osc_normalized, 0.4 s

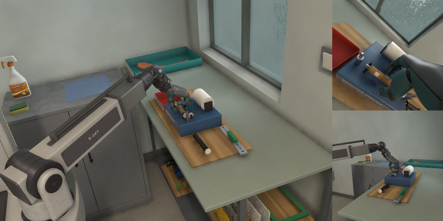R 651 339 93, 0 0 -100, 100 -4 0, 37, tips 15 22 122, 23 73 123, 6 74 123, -8 31 79, -18 32 71. Camera 218 -816 787, 26 83 -49, 93 -36 -11

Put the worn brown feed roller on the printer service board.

[0.000, 0.000, 0.000, 0.000, 0.000, 0.000, 0.45, -0.001, 0.035, -0.005, 0.000, -0.033, 0.000, 0.002, -0.053, 0.004, 0.000, 0.000, 0.000, 0.000, 0.000, 0.000]
